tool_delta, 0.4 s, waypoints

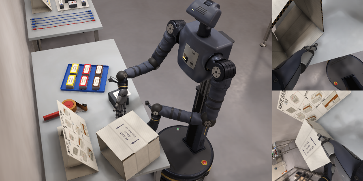R -29 1394 1209, 50 8 -86, -49 84 -21, 26, tips 56 104 74, 26 141 100, 0 149 106, -18 145 97, -40 123 86. L 168 1595 1220, 47 82 31, 68 -57 47, 30, tips 55 -104 75, 26 -140 101, 3 -157 97, -17 -145 98, -40 -123 85. Base. Camera 1648, 1 71 70, 100 -2 0

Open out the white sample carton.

R500501500501500500501t500500501i501502497m503501499r500499500l500500500 L501501505495500502496t500500500i501497496m509509511r500500500l500500499 B500500500
